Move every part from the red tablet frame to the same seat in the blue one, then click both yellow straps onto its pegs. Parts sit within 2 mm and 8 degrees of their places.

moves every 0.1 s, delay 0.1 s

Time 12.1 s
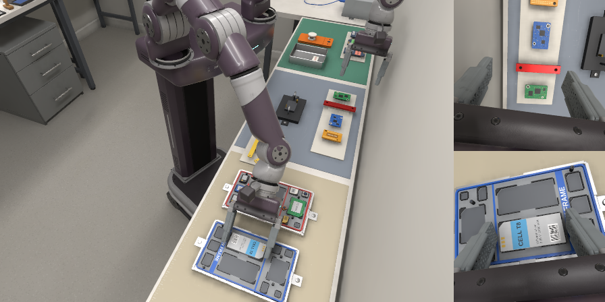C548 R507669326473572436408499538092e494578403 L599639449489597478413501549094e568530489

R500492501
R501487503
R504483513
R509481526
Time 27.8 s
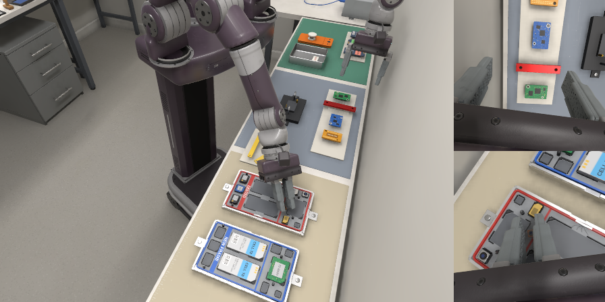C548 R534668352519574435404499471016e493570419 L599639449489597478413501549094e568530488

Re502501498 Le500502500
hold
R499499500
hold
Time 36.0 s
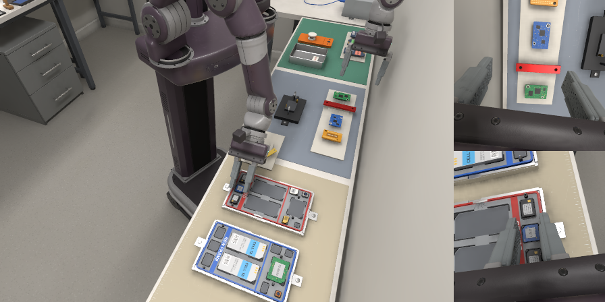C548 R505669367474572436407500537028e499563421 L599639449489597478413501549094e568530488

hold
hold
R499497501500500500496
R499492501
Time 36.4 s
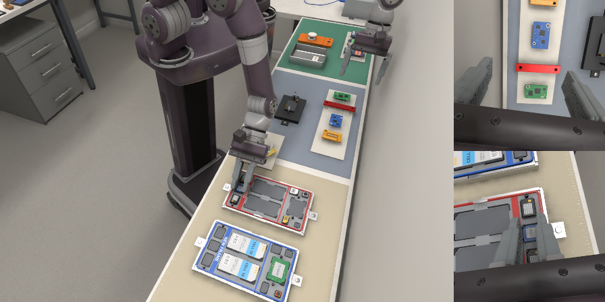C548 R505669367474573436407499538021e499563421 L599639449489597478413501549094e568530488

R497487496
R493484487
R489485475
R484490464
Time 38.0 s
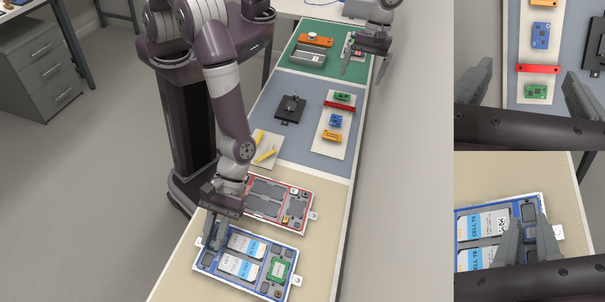C548 R487666327473573437407499538021e485567399 L599639449489597478413501549094e568530489

hold
R500503502
R501506502500500499500
R500505502
R500503501
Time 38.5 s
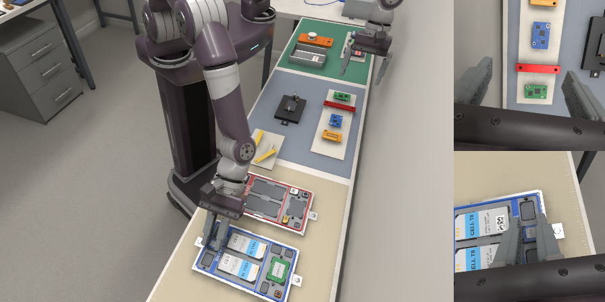C548 R487668327474573437407499538021e486568399 L599639449489597478413501549094e568530489

R499503501
hold
R499501501
hold
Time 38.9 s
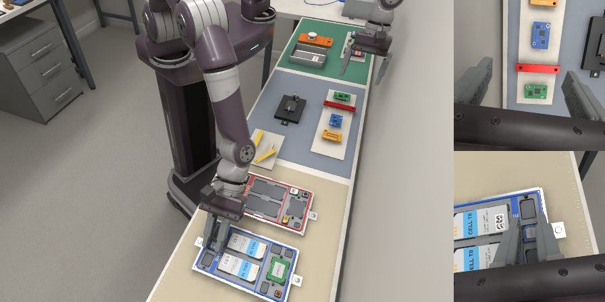C548 R487669327474573436407500538021e486569399 L599639449489597478413501549094e568530489

hold
R499501501501500500510
R499501501501500500507
hold
hold
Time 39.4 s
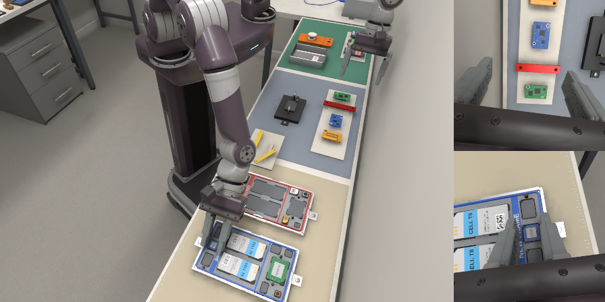C548 R487669327474573437407499538028e486569399 L599639449489597478413501549094e568530488

R499497501
R499491501
R506485505499500500500
R517481513
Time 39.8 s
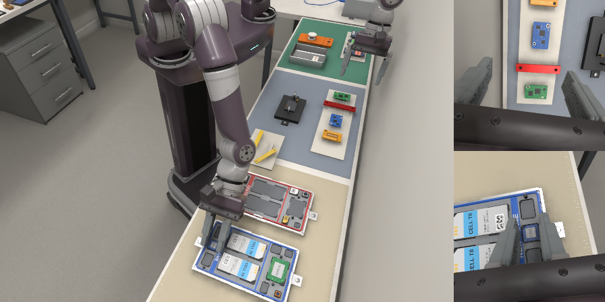C548 R487668327474573437407499538028e485568399 L599639449489597478413501549094e568530488

R529483523
R538489529
R543495532499500501500
R545499533
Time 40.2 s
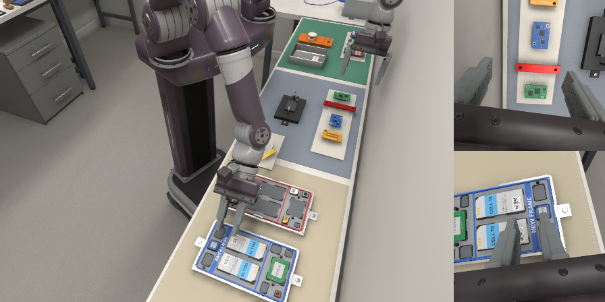C548 R500662336474572436407500538028e494562407 L599639449489597478413501549094e568530488

R545500534
R544499534
R544499534499500500500
R545500534
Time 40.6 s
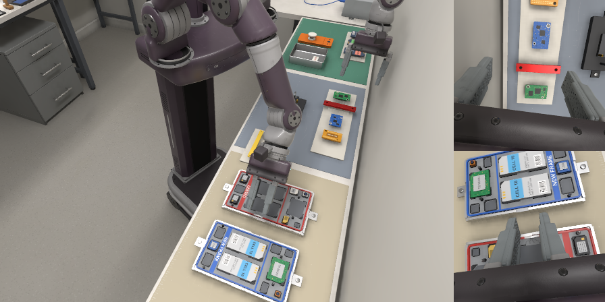C548 R519661350473571435407499538028e506564415 L599639449489597478413501549094e568530488

R543502532
R538503528500499500500
R529506522
R520508515
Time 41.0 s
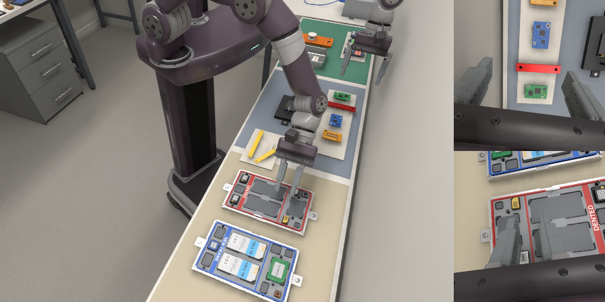C548 R535662361473570434407499538028e513567421 L599639449489597478413501549094e568530488

R511508508
R504505504
R500502501
hold
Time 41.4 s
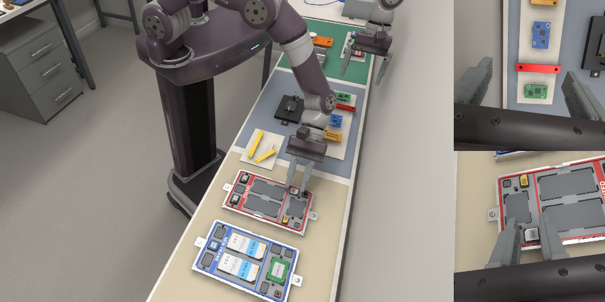C548 R541665365473571434407499537028e517571423 L599639449489597478413501549094e568530489

hold
hold
hold
R499502500499500500495
R499504500
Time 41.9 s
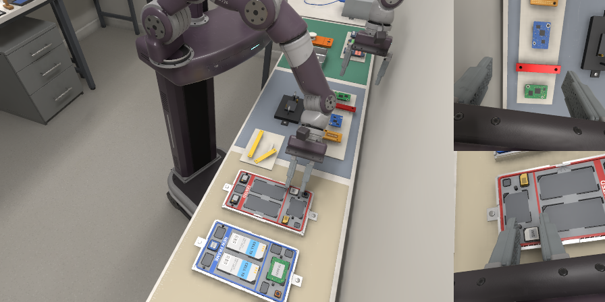C548 R541666365473571434407499537028e517571423 L599639449489597478413501549094e568530489

R499505500
R500504500
R499504500
R499503500
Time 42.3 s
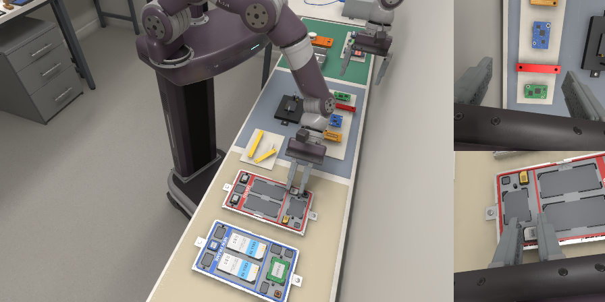C548 R541668365473570434407499537023e518573423 L599639449489597478413501549094e568530489

hold
R499500500
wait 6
R498499500
hold
hold
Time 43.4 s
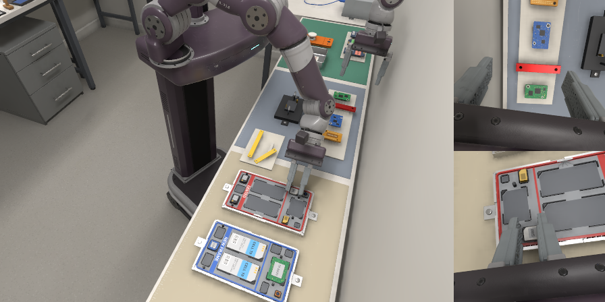C548 R541669364473570434407499537023e518574423 L599639449489597478413501549094e568530489

hold
R499499500500500500493
hold
hold
hold
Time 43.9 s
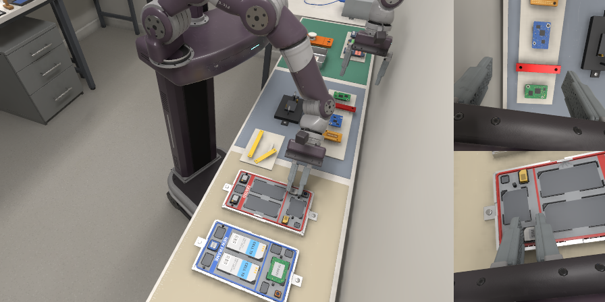C548 R541669364473570434407499537019e518574423 L599639449489597478413501549094e568530489

R499496501
R499492501500500500496
R497487496
R494484487
R489484475
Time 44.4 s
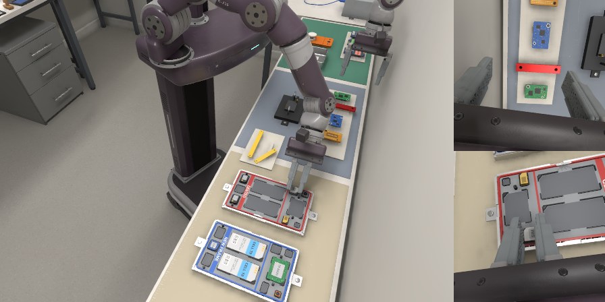C548 R540666364473570434407499537019e517572423 L599639449489597478413501549094e568530489

R484489464
R481494457
R480498455499501500500
R481499455
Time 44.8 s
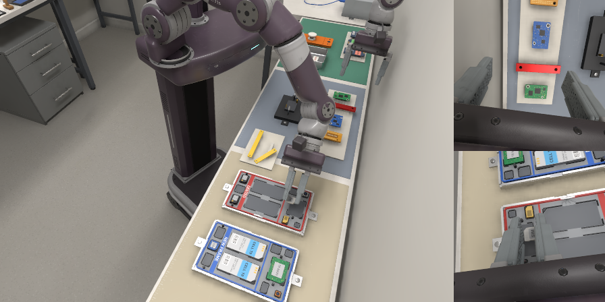C548 R535662351473570434407499537019e513569416 L599639449489597477413501549094e568530489

R481500455
R482501459
R484504465
R489507474
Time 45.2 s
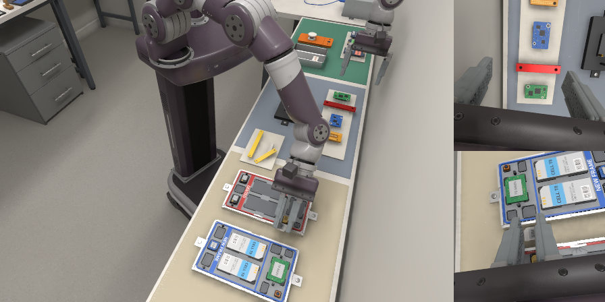C548 R526662331472570434408499538019e507573403 L599639449489597477413501549094e568530489

R493510484
R496509492
R498505498
R499501500
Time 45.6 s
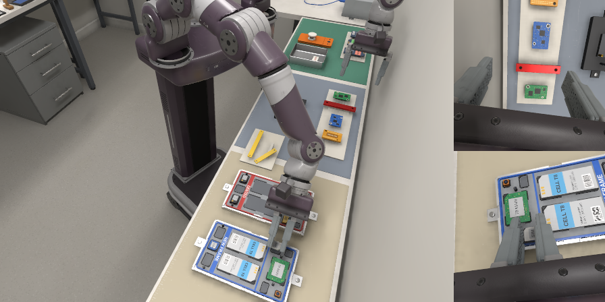C548 R523666324472570434408499538019e506578400 L599639449489597478413501549094e568530489

hold
hold
R500502501
R500504500
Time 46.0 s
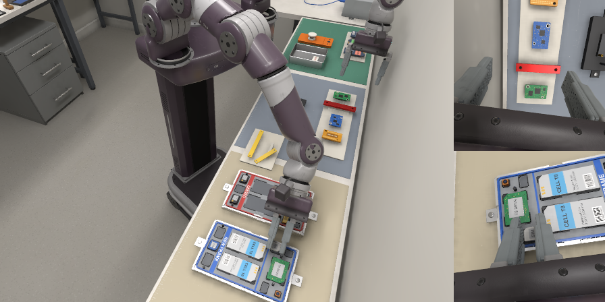C548 R523666324472570434408499538019e506578400 L599639449489597478413501549094e568530489

R500504500
R500503500
R500502501
R499502501
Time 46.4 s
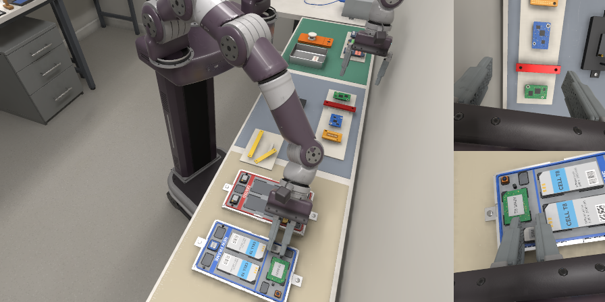C548 R524668324472570434408499538019e507580400 L599639449489597478413501549094e568530489

hold
hold
hold
hold
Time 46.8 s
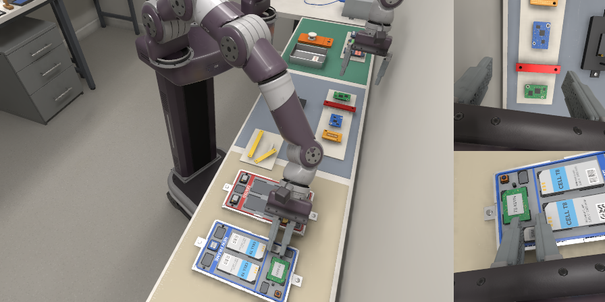C548 R524669324472570434408499538019e507580400 L599639449489597478413501549094e568530489

R499500501500500499510
R499500501500500499504
R499499501
R499494500
R498488503
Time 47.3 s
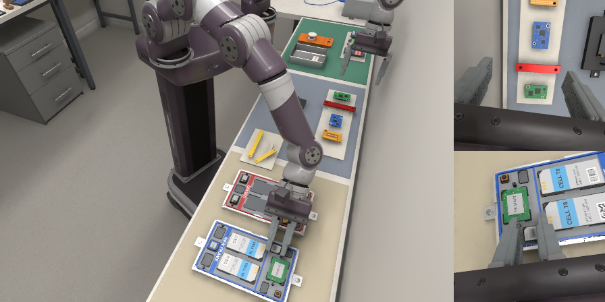C548 R524669324473570434407500538023e507580400 L599639449489597478413501549094e568530489

R495483514501500500500
R490482528
R486486541501500500500
R483493550501500500500
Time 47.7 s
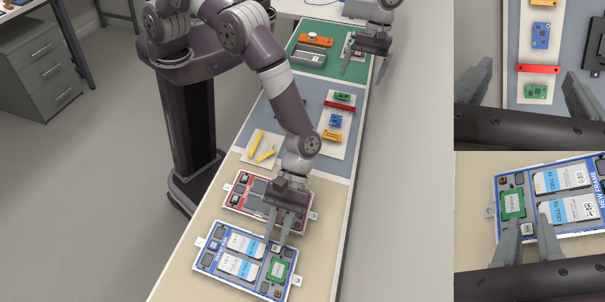C548 R521663332473571434407500538023e504569406 L599639449489597478413501549094e568530489

R481498553
R481499554502501500500
R481500554
R481501553502501500500
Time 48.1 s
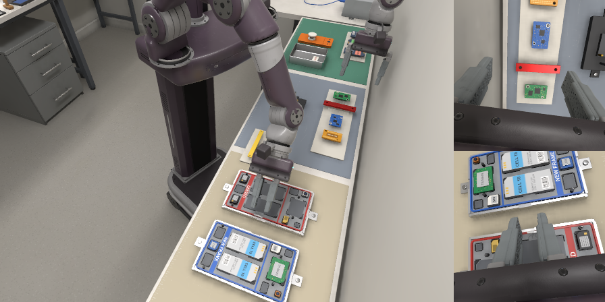C548 R516661351474571435407500537023e502562414 L599639449489597478413501549094e568530489

R483503548502500500500
R485505541
R489507530
R492509519501501500500
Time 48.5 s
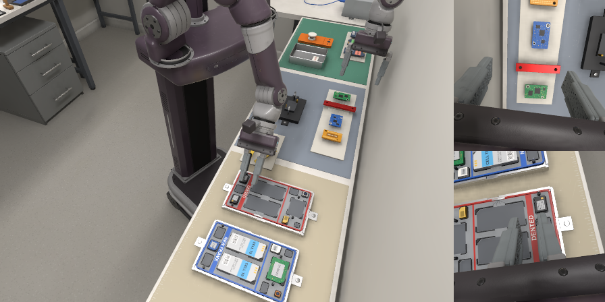C548 R510663370474573436407500537023e500558425 L599639450489597478413501549094e568530488

R496507510
R498504504
R499501501
hold
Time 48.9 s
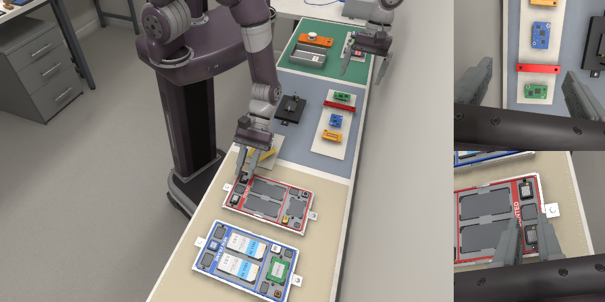C548 R508665376474573437407500538023e501559427 L599639449489597478413501549094e568530488

hold
R499502500500499500500
R499504500
R499505500501499500500
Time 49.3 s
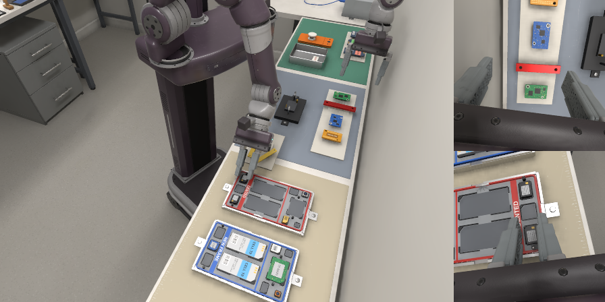C548 R508666375474573437407500537023e501560427 L599639449489597478413501549094e568530488

R499505501
R499505501
R499503501
R500501500
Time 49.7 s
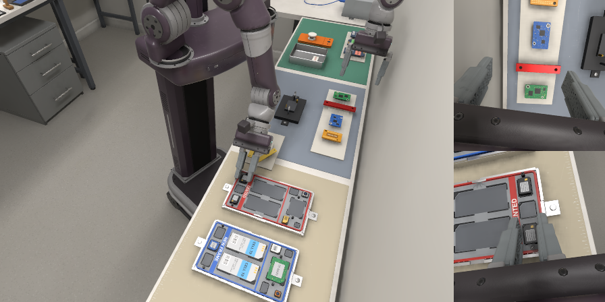C548 R508669375475574437407499537023e501561426 L599639449489597478413501549094e568530488

hold
hold
hold
R499499501500500500491
hold
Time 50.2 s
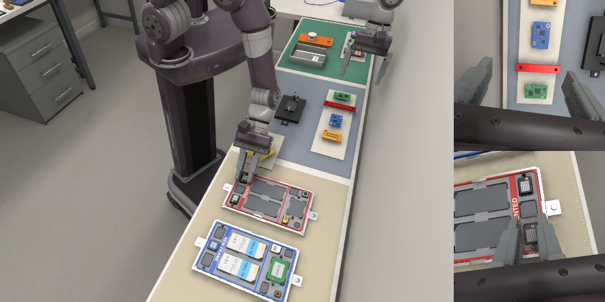C548 R508669375475574437407499537023e502562426 L599639449489597478413501549094e568530488

hold
hold
R499496500500500500496
R499490500
R495485492
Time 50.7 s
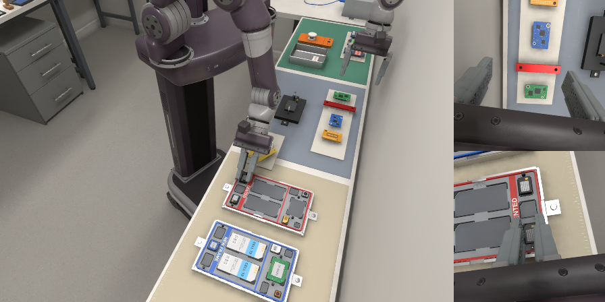C548 R508668375475574437407499537017e501561426 L599639449489597478413501549094e568530488

R490484479
R485486464
R480492454499501500500
R478496449
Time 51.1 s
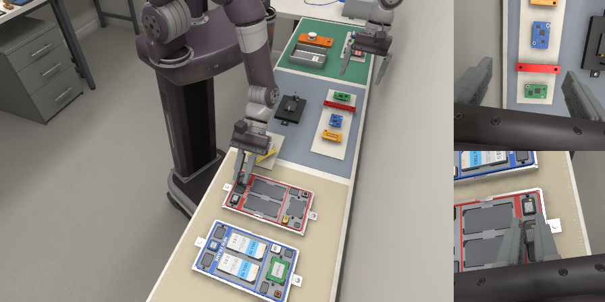C548 R505663368475574438407499537017e497557422 L599639450489597477413501549094e568530488

R478498447
R479500450
R481503455
R485506465
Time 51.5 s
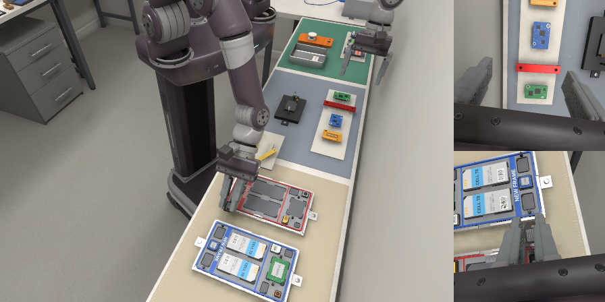C548 R496662346474574438407499538017e490559410 L599639449489597477413501549094e568530489

R490509477
R494509488
R498505496
R500502500
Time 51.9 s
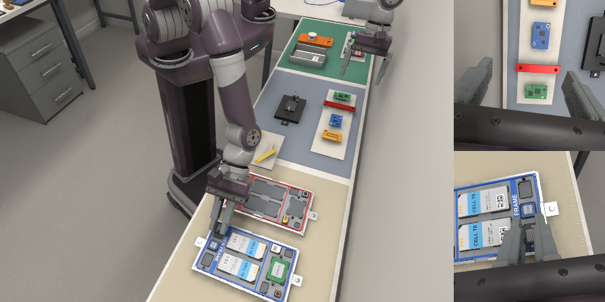C548 R491666335474574438407499538017e488564404 L599639449489597478413501549094e568530489

R500500501500501500500
hold
hold
hold
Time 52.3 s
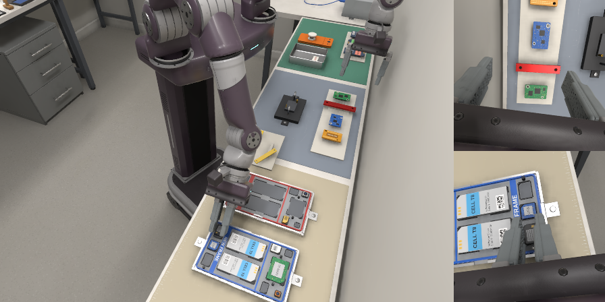C548 R491667335473574438408499538017e488565403 L599639449489597478413501549094e568530488

hold
R499502501
R499504500
R499504500
R500503500
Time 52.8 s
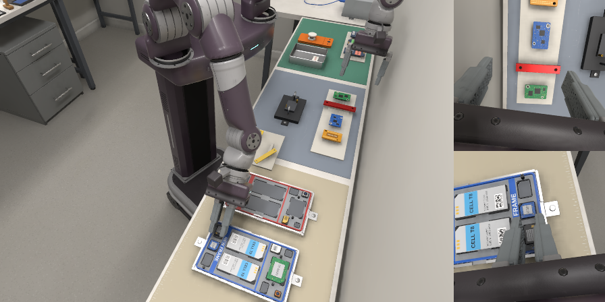C548 R491668335473574438408499538017e488566403 L599639449489597478413501549094e568530489

R500503501
R499502501
R499501501
hold
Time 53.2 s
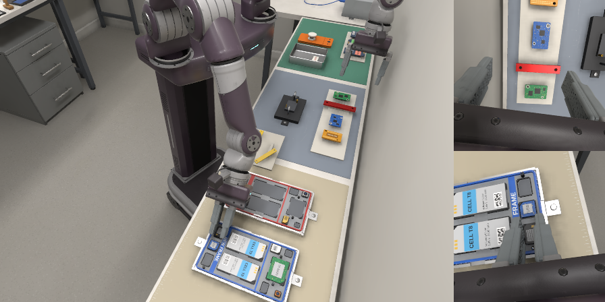C548 R491669335473573438408499538017e488567403 L599639449489597478413501549094e568530488

hold
R499501501500500500510
R499501501500500500507
hold
